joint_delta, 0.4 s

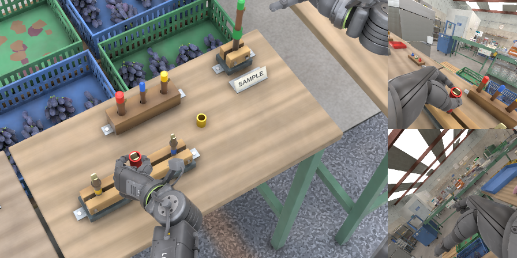R joints 41 65 -39 141 3 -62 157, 520 -187 451, 73 68 -5, 68 -73 1, 81, tips 13 -10 103, 18 89 104, 3 90 105, -11 90 102, -24 88 86. L joints 39 39 -68 99 -9 -47 140, 597 101 123, 51 -65 -57, -79 -61 0, 11, tips 13 -22 105, 13 -54 106, 5 -38 53, -9 -36 47, -18 -35 42. Torso joints 800. Camera 149 473 1238, 31 -39 -87, -76 -65 2

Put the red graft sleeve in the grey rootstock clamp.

R500500500501500499500500 L465554511574485477515504t500503500i499497500m500500500r500500500l500500500
